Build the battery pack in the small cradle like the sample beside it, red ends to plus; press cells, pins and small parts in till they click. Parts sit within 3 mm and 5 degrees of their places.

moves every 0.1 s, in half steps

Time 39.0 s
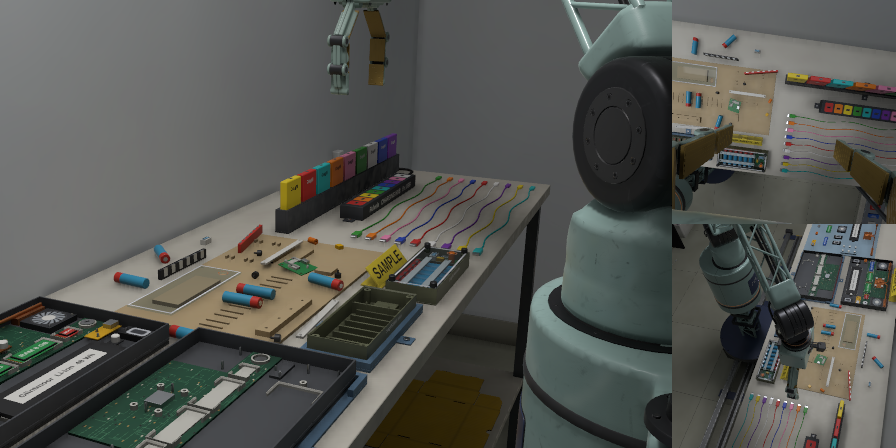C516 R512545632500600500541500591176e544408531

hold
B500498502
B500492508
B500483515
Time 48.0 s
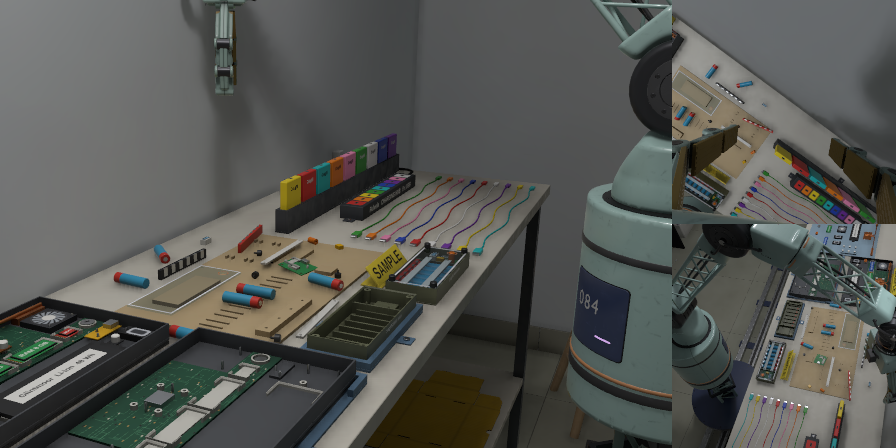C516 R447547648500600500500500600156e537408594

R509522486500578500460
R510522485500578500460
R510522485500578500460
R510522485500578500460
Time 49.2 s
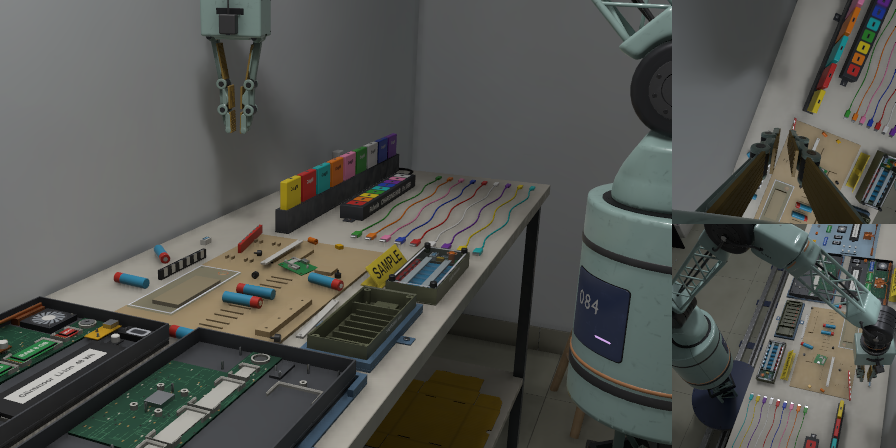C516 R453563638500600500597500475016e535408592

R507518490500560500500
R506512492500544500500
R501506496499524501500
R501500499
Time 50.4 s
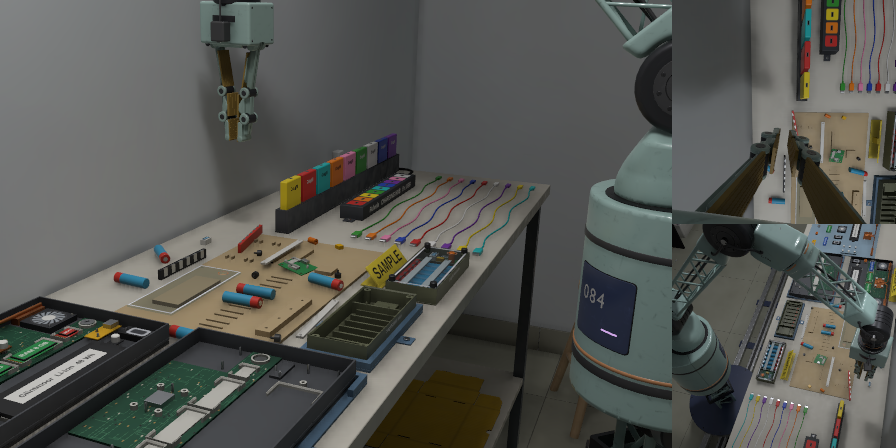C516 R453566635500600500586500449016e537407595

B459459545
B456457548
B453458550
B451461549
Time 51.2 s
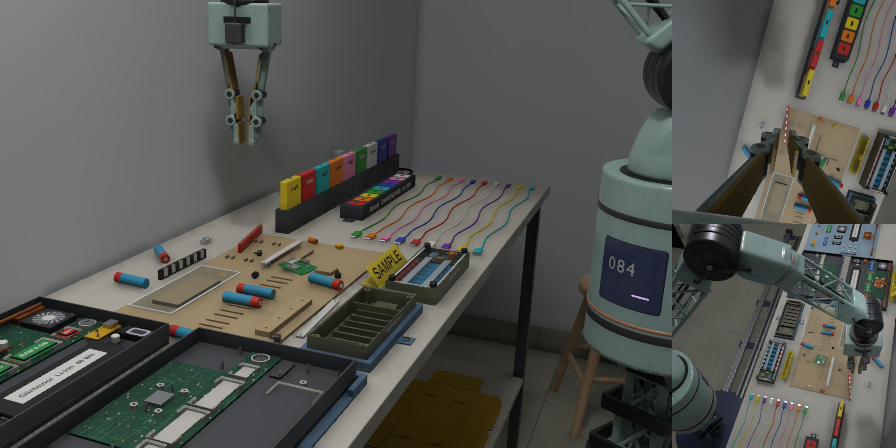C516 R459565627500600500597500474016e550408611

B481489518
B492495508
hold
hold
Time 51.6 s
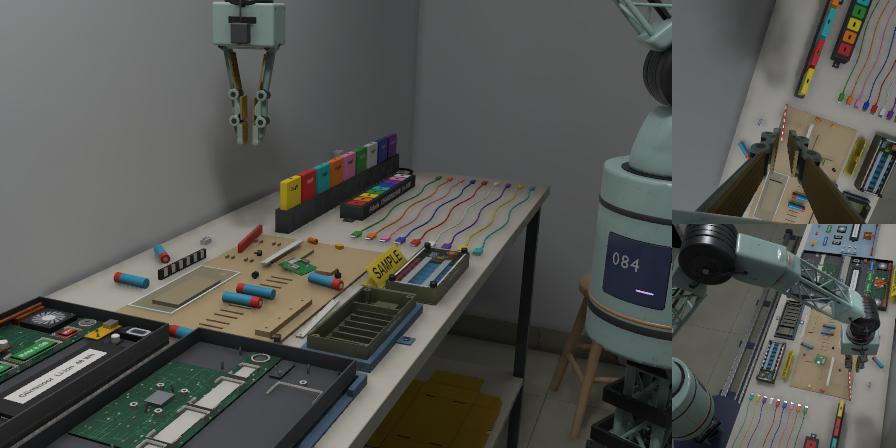C516 R460565626500600500597500477016e552407613

hold
hold
hold
R500506500
R500516500e500516500
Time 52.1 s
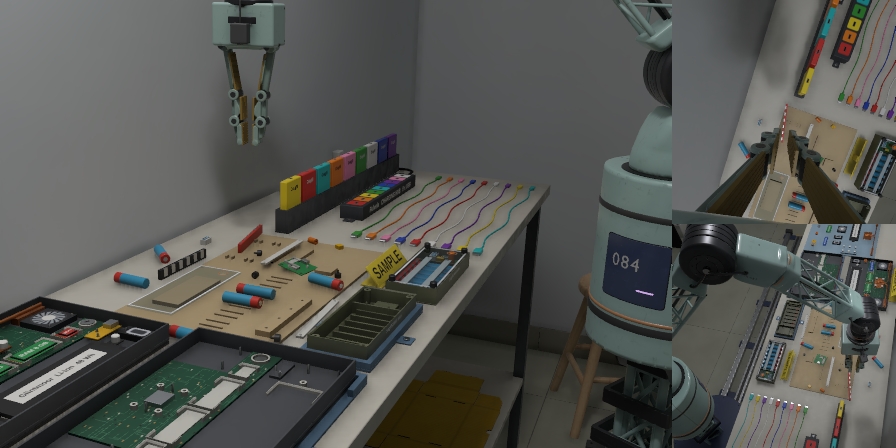C516 R460566626500600500597500477016e552408613

R500530500e501532499
R500542500e500542500
R500550500e497544500
R500550500e497544500
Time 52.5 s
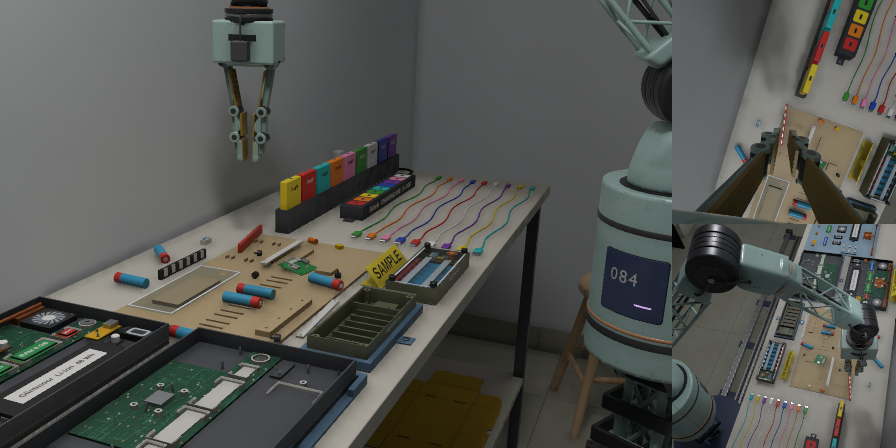C516 R460575626500600500597500477016e551416613

R500544500e500542500
R500540500e500540500
R500538500e501538499
R500538500e501538499
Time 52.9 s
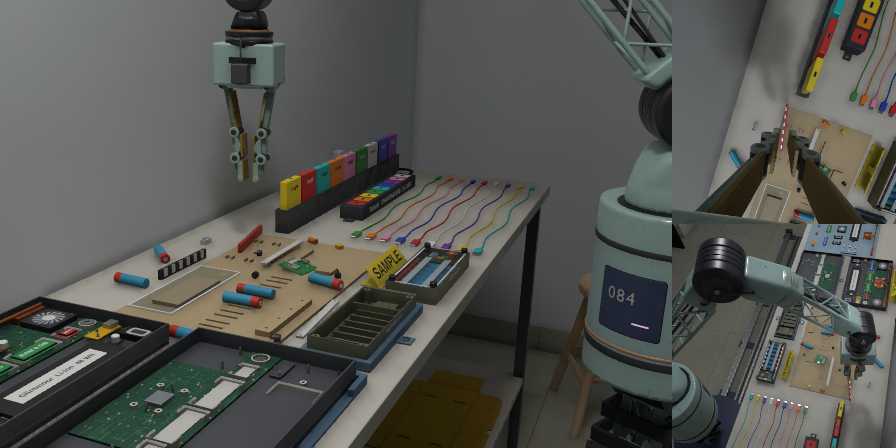C516 R460584626500600500597500477016e551425613

R500538500e501538499
R500540500e500540500
R500540500e500540500
R500540500e500540500
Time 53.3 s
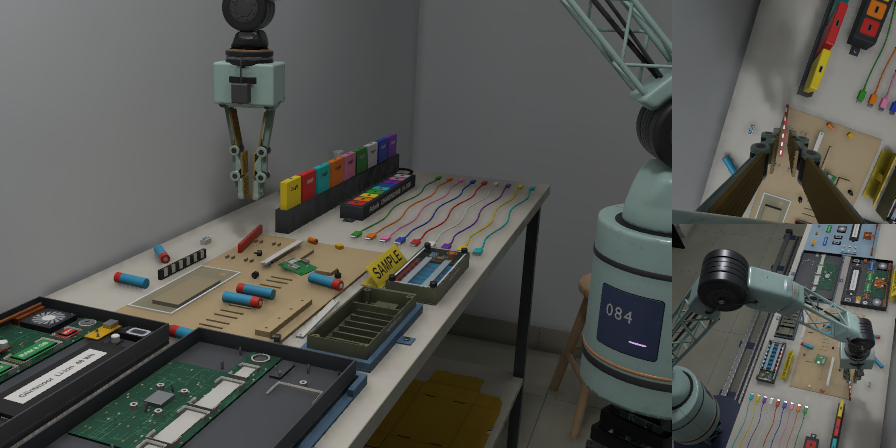C516 R460593626500600500597500477016e551434613

R500538500e501538499
R500534500e503536500
R500522500e507532499
R500510500
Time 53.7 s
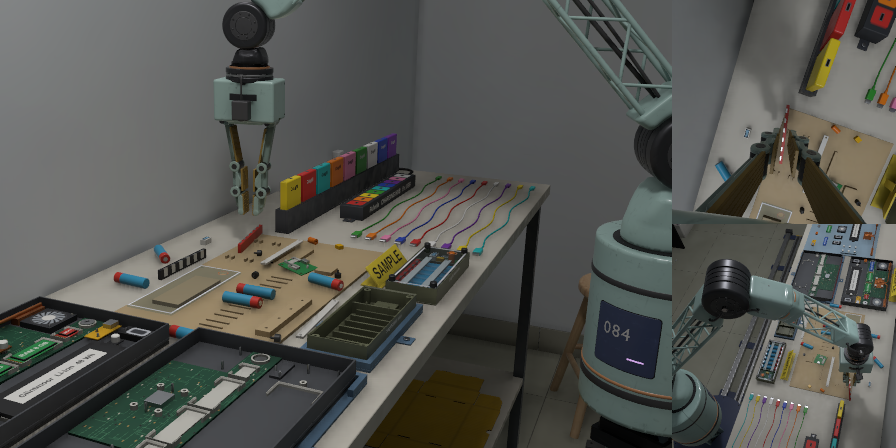C516 R460600626500600500597500477016e552442613

hold
hold
hold
hold
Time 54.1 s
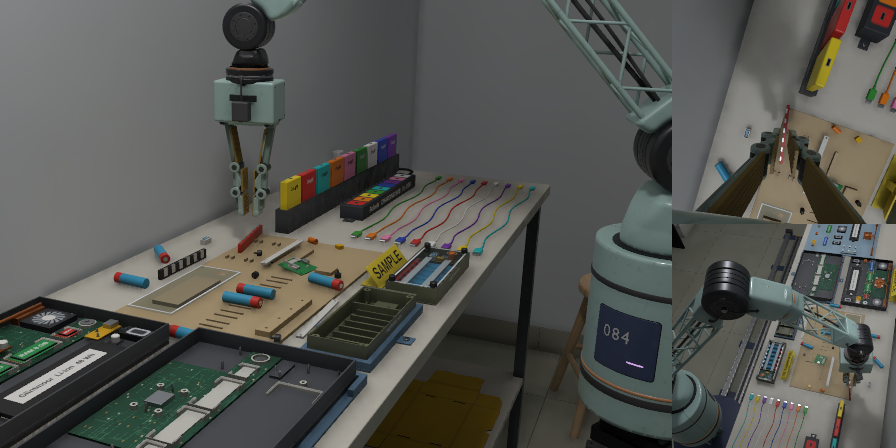C516 R460601626500600500597500477016e552443613

R500510497
R501520493
R500526492500498500500
R501522493
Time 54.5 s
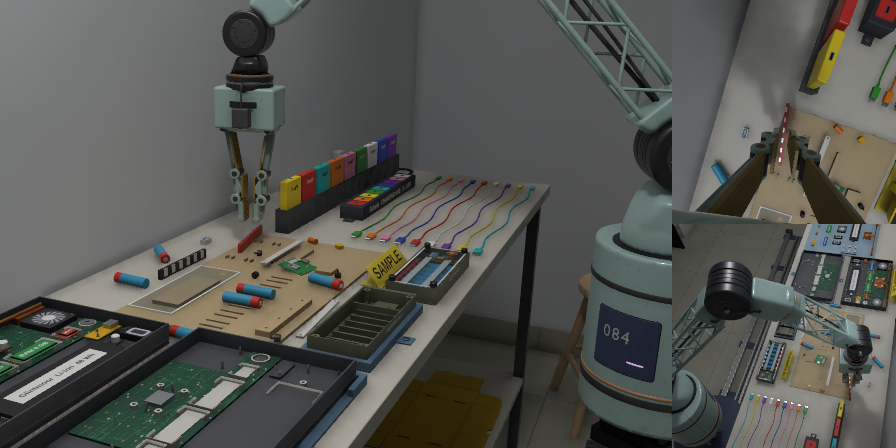C516 R460604624500600500597500478016e550444613

R500516494
R499510496
R500508497
R500508497
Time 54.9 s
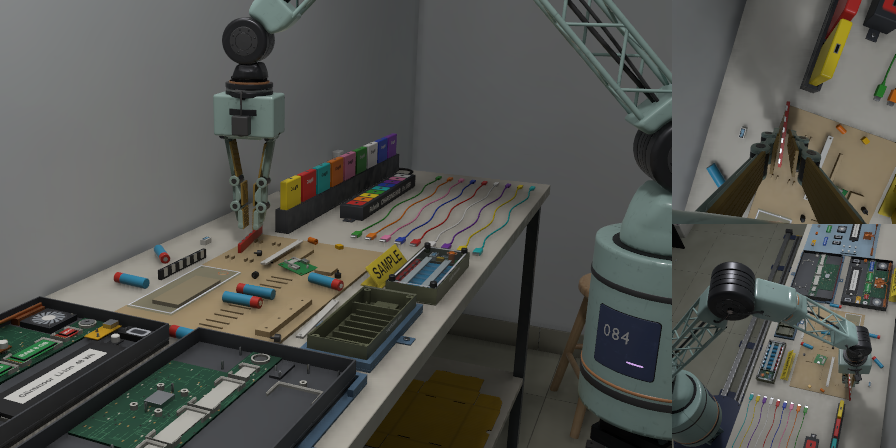C516 R460607623500600500598500478016e549445612

R500506497
R499506499
R500504500
hold
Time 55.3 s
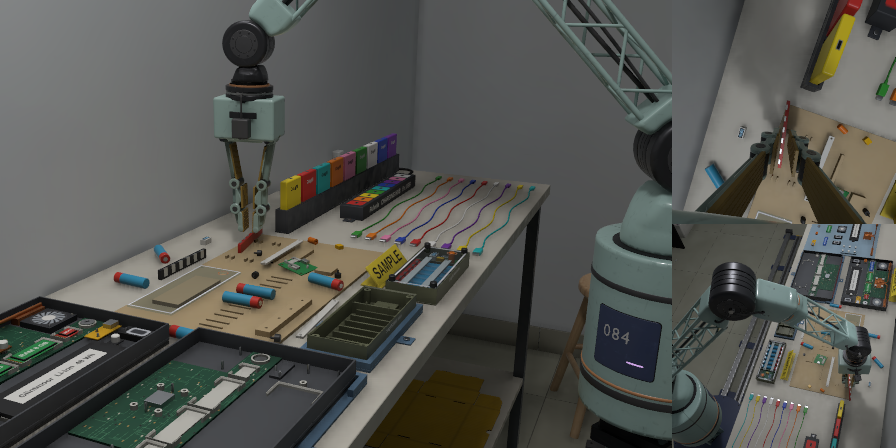C516 R460608623500600500598500478016e548446612

hold
R500502500
hold
hold
hold
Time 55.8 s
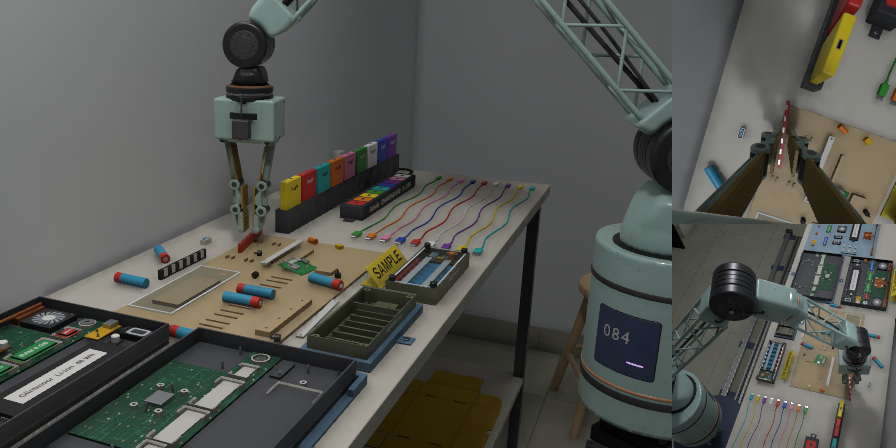C516 R460608623500600500598500478016e548446612

R500506500
R499514501501500499500
R499516501
R500514500
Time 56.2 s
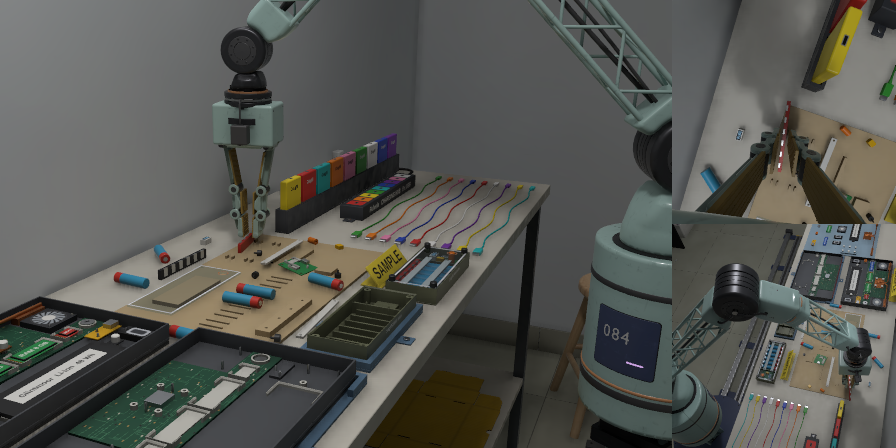C516 R460611623501600500598499478016e547447612

hold
hold
hold
R499500499500500500484
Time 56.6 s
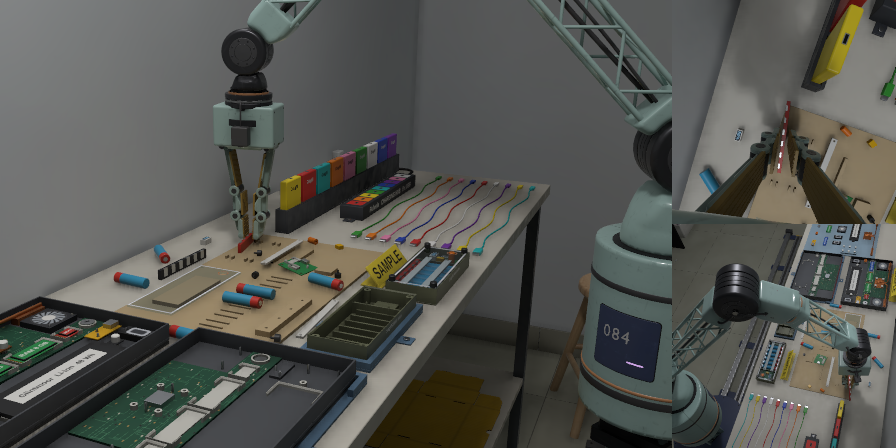C516 R460612623500600500598500478016e546448612

hold
R500500500
hold
hold
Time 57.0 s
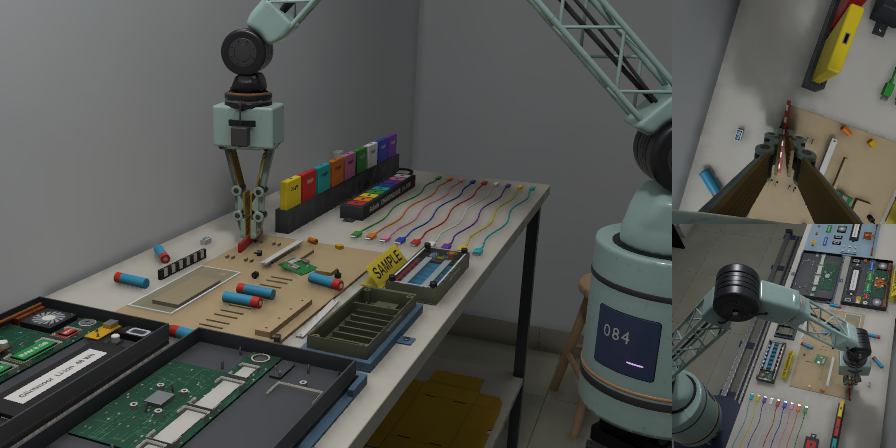C516 R460612623500600500598500478006e546448612

hold
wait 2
R501482496500496500500
R504464487500488500500
R517466455500466500500
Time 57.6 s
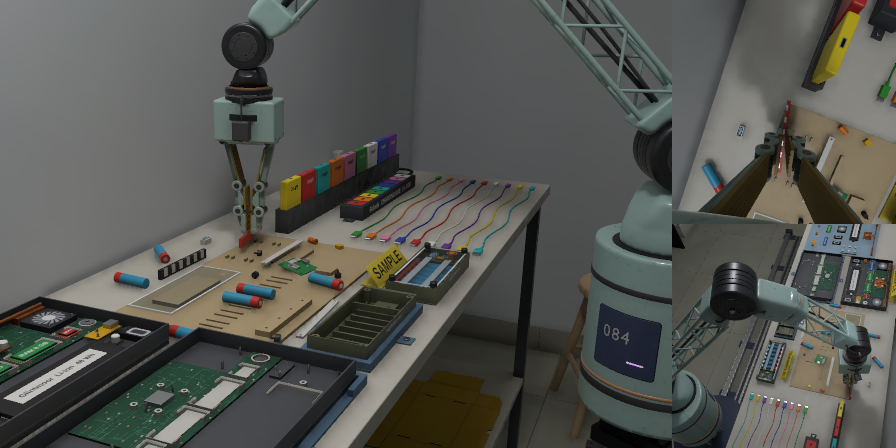C516 R460607622500600500598500482005e549445611

R530484422500440500500
R537492404500426500500
R539494403500422500500
R539496403500422497500
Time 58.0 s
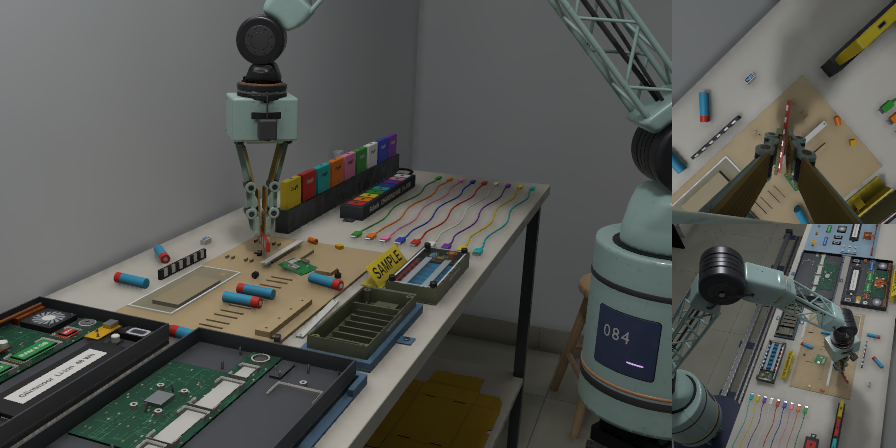C516 R468605603499600502594501534005e555439600

R539496400499422496500
R537496401497424497500
R539496403497424497500
R539496403496422496500
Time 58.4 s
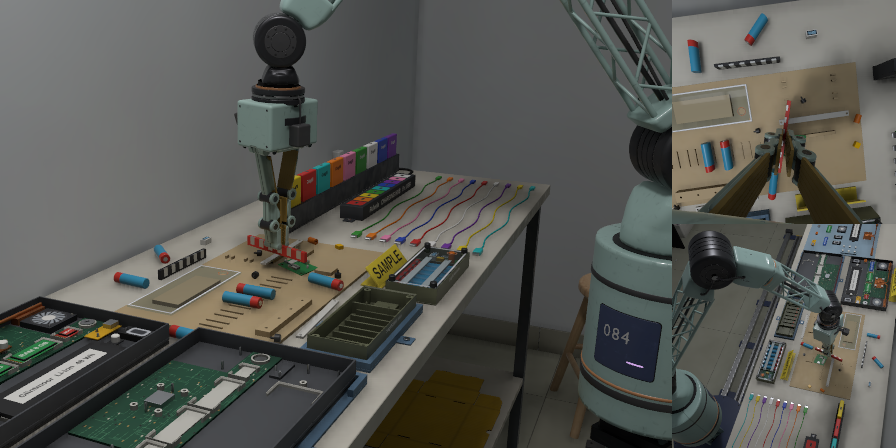C516 R476604581499600502558499581005e560436588

R537498401497422497500
R537496401497422497500
R537496401497424497500
R537496401497422497500
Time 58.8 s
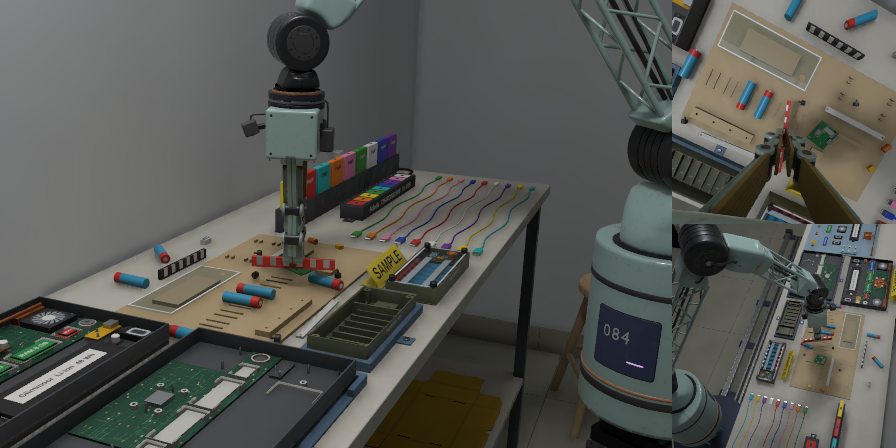C516 R485603559499600502502498600005e565433577

R539498400497422497500
R540496401497422497500
R539496403497424497500
R534496407496428499500
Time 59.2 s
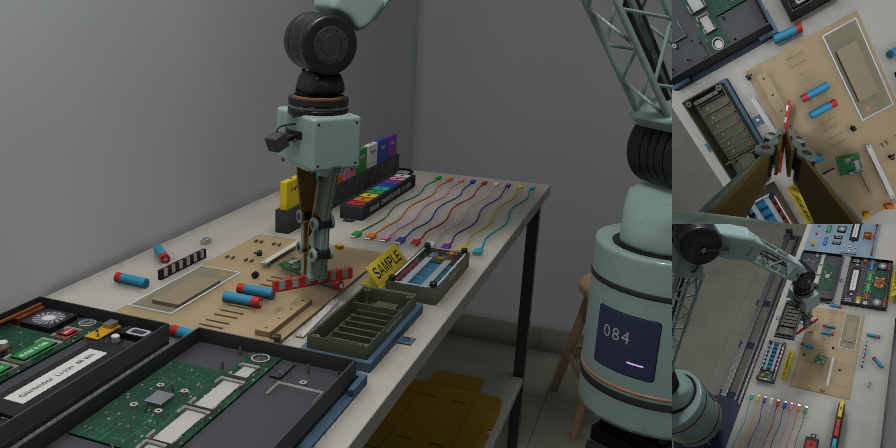C516 R494602538499600502445498583005e571432565

R532498415496434499500
R526498432497446497500
R519498448497460497500
R513498462497470497500
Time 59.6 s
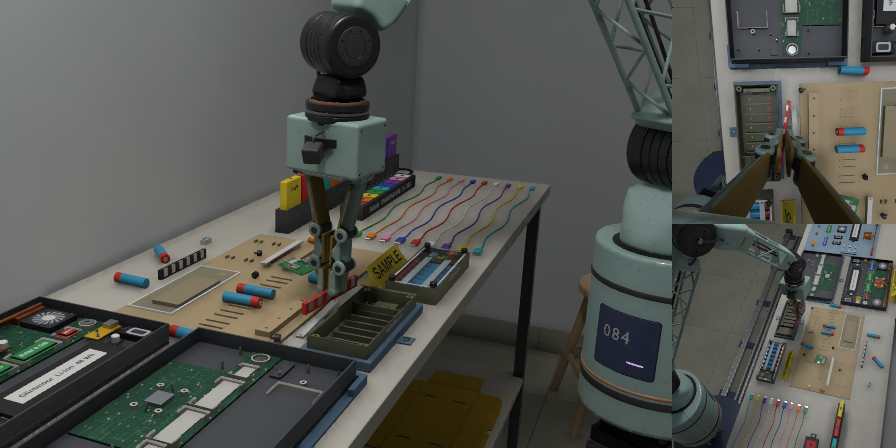C516 R500602522499600502415498553005e574432557

R509500472496478499500
R507504482496486499500
R506508489499492499500
R501510493500496500500
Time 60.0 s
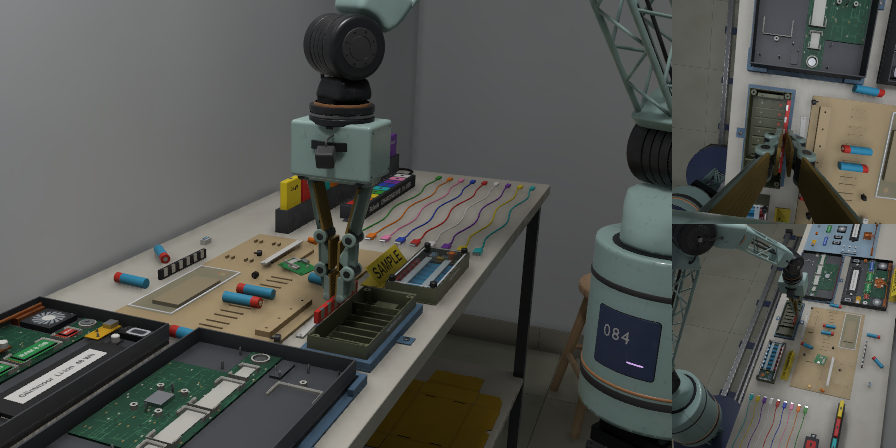C516 R501602517500600500409500542005e574433555

R500508497500498500500
R500506500
R500506500
hold
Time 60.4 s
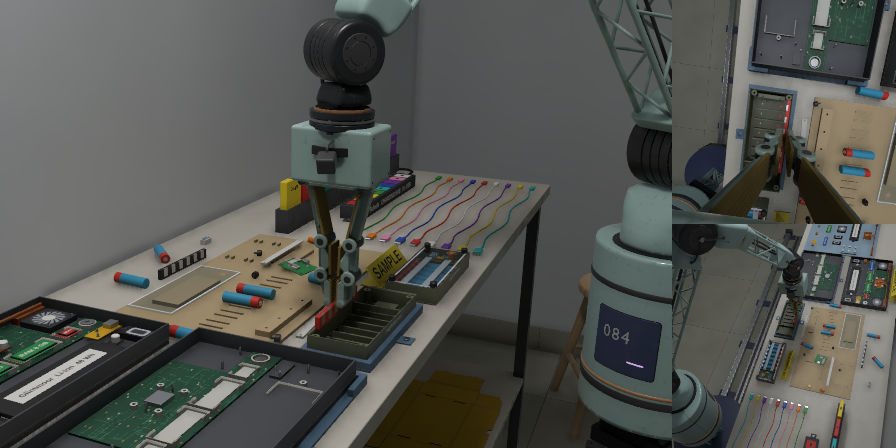C516 R501604517500600500409500541005e573434554

R500502500
hold
R500502500
hold
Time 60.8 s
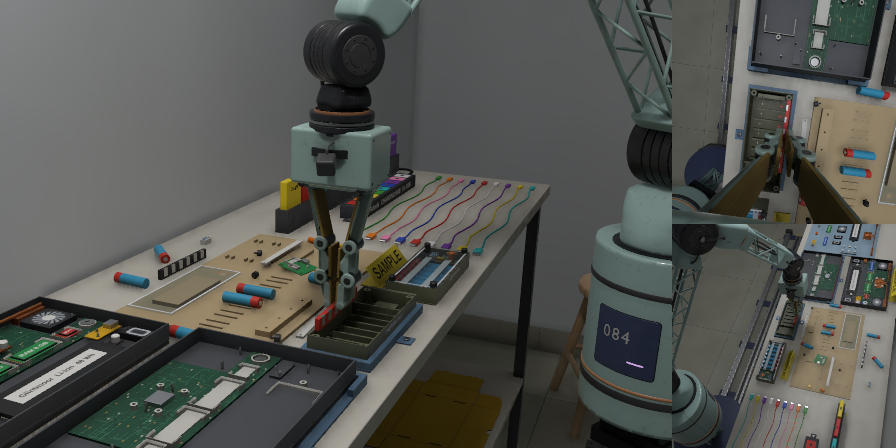C516 R501605517500600500409500541005e573434554

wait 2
R501500501
R501504504
R500508503
R499512499
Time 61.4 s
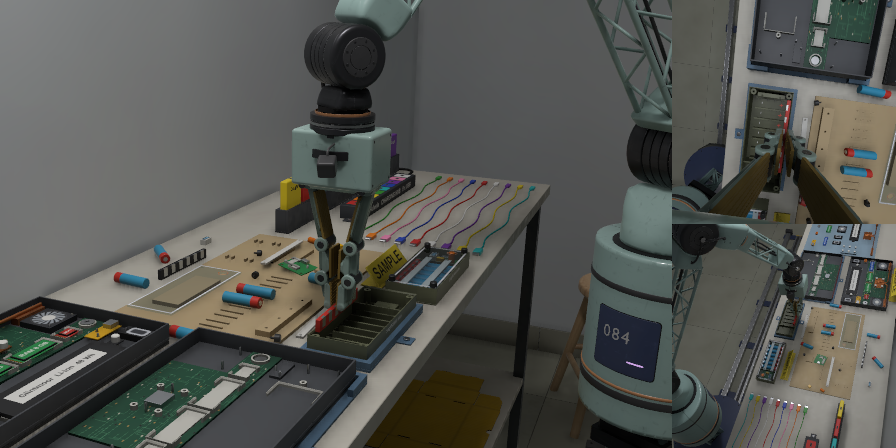C516 R501606518500600500409500541005e573434554

R499512499
R499512501499500501510
R499506501499500501507
hold
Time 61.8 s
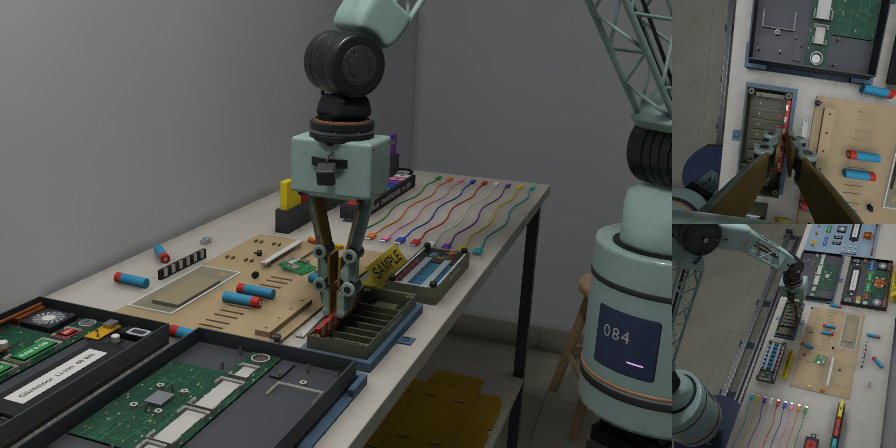C516 R501608518499600500409500541014e571435554

hold
hold
hold
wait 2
R493486507
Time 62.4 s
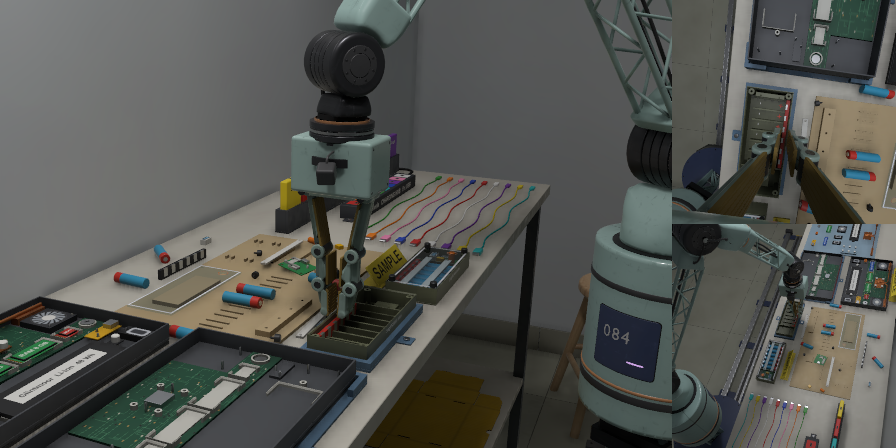C516 R501608517499600500409500541013e571435554

R482474518500500500503
R460480542
R437496565
R423506579
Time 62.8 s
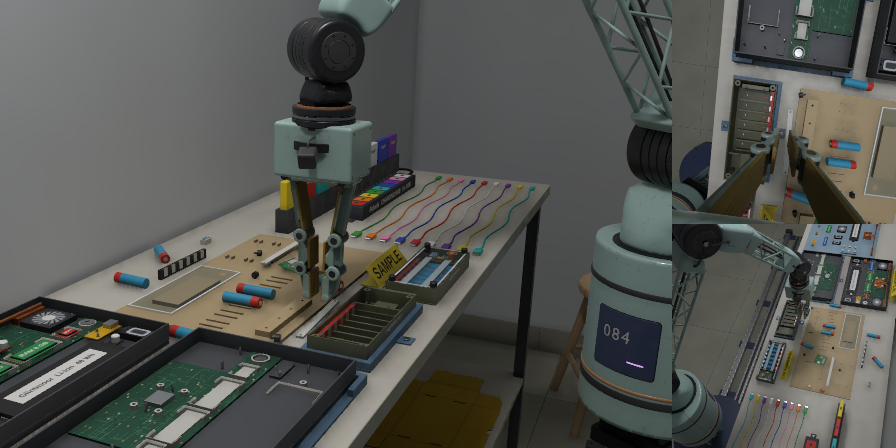C516 R493604526500600500409500541016e569435560

R422504580501502501500
R423504582
R422504580
R422504580
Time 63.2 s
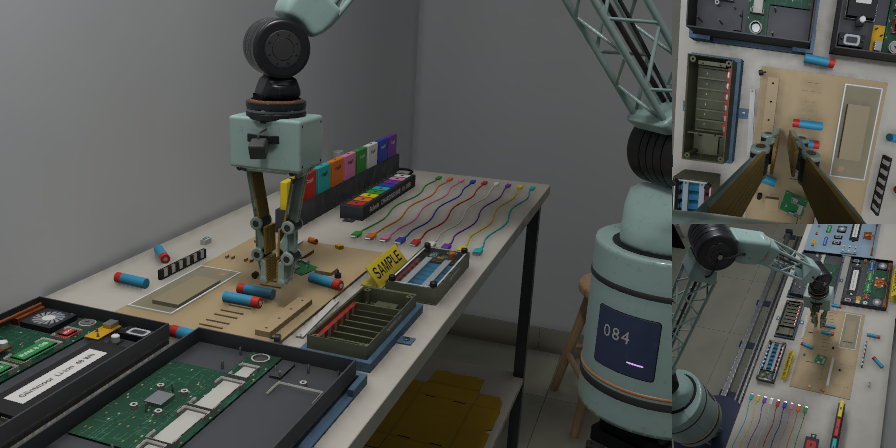C516 R476605544500600499409501542016e558440569

R420506582
R422504583
R422504580
R422504580504502504500
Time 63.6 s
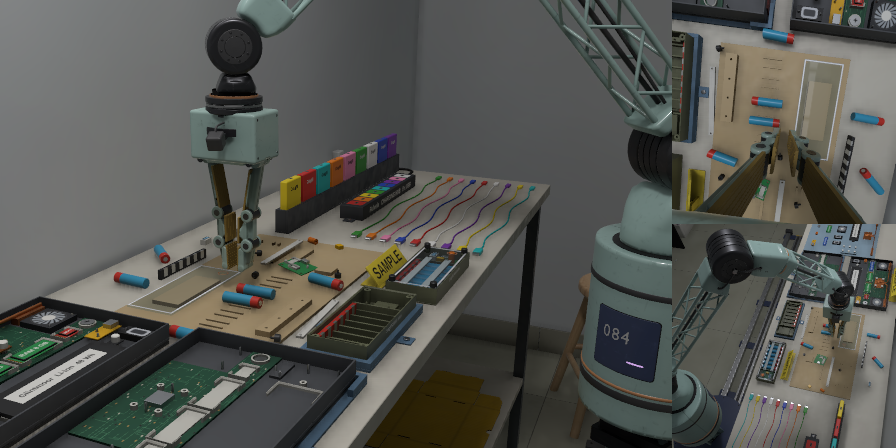C516 R458605562501600499409501542016e548447579

R422506580
R426506576
R432504570
R442504558
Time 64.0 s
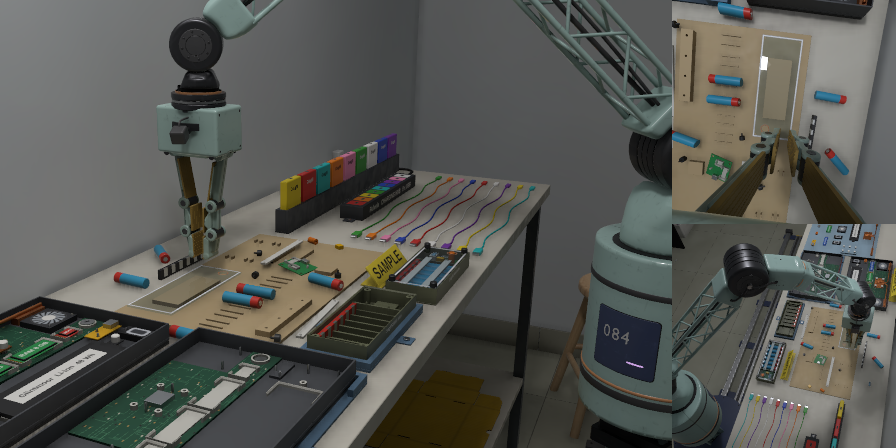C516 R442606578500600500410500543016e539455587

R456504544
R467502532
R476504524
R484506515
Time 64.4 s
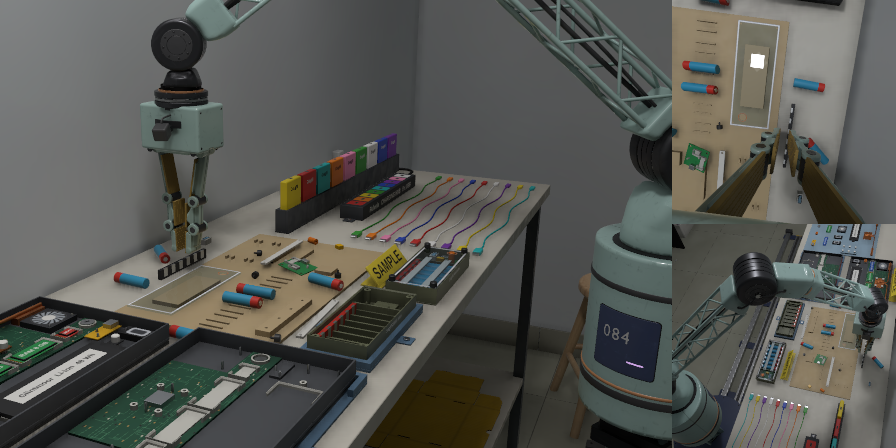C516 R434607586500600500410500543016e534460592

R490508510
R494508506
R497510503
R499508501
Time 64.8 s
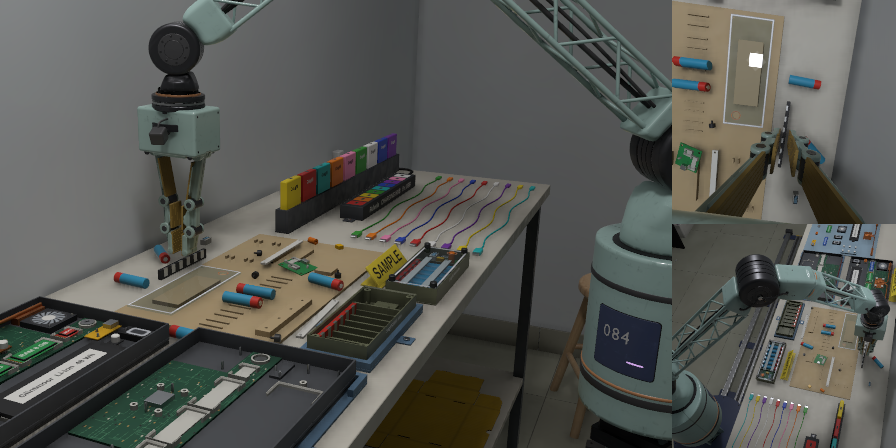C516 R433609588499600501410499543016e533461592

R500506500
R500504500
hold
hold
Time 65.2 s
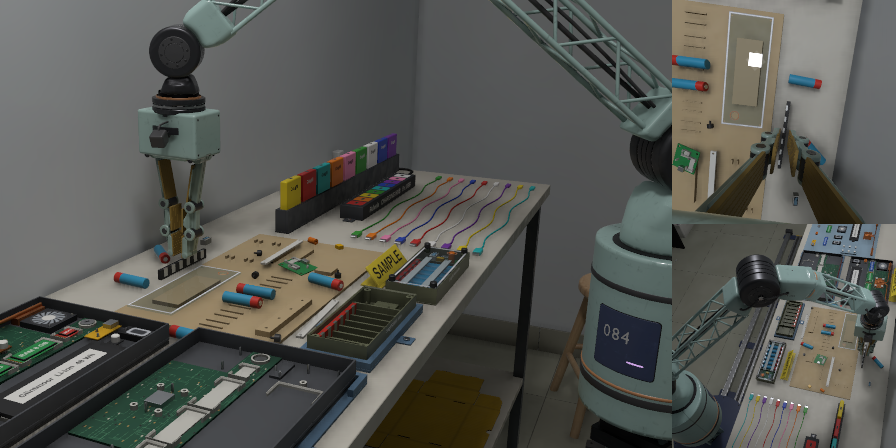C516 R433610588499600501410498543016e533461592

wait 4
R500508500
R500516500
R500518500
R501512501
